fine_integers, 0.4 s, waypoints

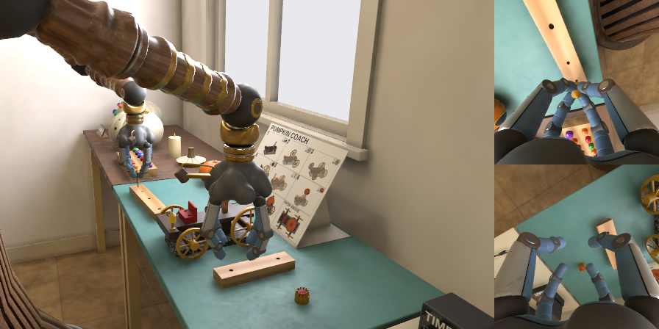R 493 -539 148, 0 1 -100, 93 38 0, 65, tips 0 -42 179, 43 0 179, 0 43 179, -43 0 179. L 416 198 81, 0 0 -100, -87 -50 0, 12, tips 0 16 178, 16 0 179, 0 -16 179, -15 0 179. Base. Camera 196 -1237 546, 39 87 -29, 91 -40 3
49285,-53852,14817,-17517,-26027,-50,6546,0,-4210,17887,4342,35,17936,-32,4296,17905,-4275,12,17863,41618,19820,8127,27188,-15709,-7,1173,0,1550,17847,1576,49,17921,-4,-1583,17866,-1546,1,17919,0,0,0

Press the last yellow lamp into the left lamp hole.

49276,-53815,14842,-17517,-26026,-52,6514,0,-4181,17828,4332,43,17942,45,4256,17827,-4319,17,17860,41628,14262,11161,27176,-15704,-20,39,0,21,16936,-905,-13,16373,-16,768,16416,950,-9,16374,-1,-9,0
